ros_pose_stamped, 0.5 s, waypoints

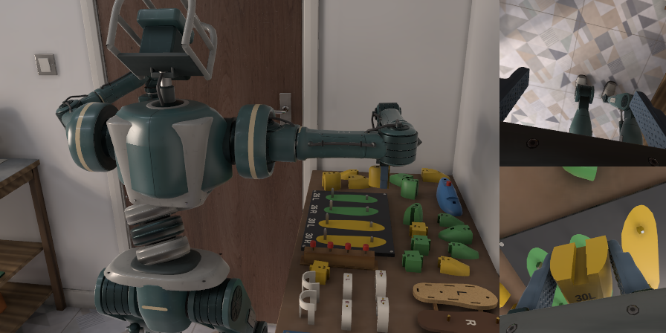R 356 -535 125, 1 -1 -100, -100 9 -1, 52. L 490 229 228, 0 0 -100, 0 -100 0, 110. Base. Camera -1069 -447 716, 91 21 -36, 21 -98 -4
right_pose: {position: {x: 0.3556, y: -0.5346, z: 0.1247}, orientation: {x: 0.673, y: -0.740, z: 0.006, w: 0.001}}
right_gripper: {position: 0.0522}
left_pose: {position: {x: 0.4905, y: 0.2289, z: 0.2277}, orientation: {x: -1.000, y: 0.000, z: 0.000, w: 0.000}}
left_gripper: {position: 0.1100}
base: {forward: 0.0000, left: 0.0000, turn_left: 0.000}

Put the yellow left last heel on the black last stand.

right_pose: {position: {x: 0.2730, y: -0.4048, z: 0.1071}, orientation: {x: 0.708, y: -0.706, z: 0.001, w: 0.000}}
right_gripper: {position: 0.0393}
left_pose: {position: {x: 0.4905, y: 0.2290, z: 0.2276}, orientation: {x: -1.000, y: 0.000, z: 0.000, w: 0.000}}
base: {forward: 0.0000, left: 0.0001, turn_left: 0.000}
